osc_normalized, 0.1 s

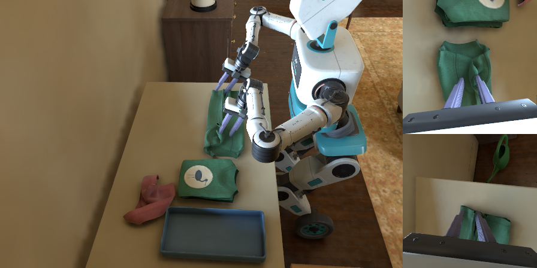R 452 -152 777, 51 0 -86, -86 0 -51, 35. L 417 144 787, 38 0 -93, 93 1 38, 36. Base. Camera 394 1130 1790, 9 -69 -72, -100 -9 -5

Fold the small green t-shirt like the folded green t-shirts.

[-0.042, 0.001, 0.010, -0.004, 0.089, -0.001, 0.44, -0.043, -0.001, 0.014, -0.003, 0.083, 0.002, 0.44, 0.000, 0.000, 0.000]
